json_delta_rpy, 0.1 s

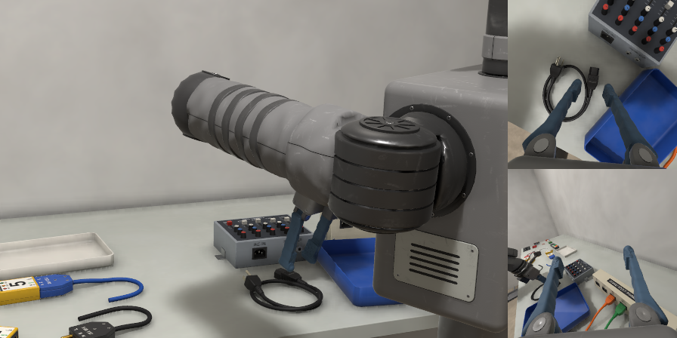R 405 -527 1138, 91 42 -7, 41 -91 -2, 124. L 468 -177 897, 34 -3 -94, -8 -100 0, 46. Camera -427 1001 1446, 63 -73 -25, -76 -66 2

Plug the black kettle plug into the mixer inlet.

{"left": {"position": {"x": 3.8, "y": -1.1, "z": -10.0}, "grip": 0.30}}
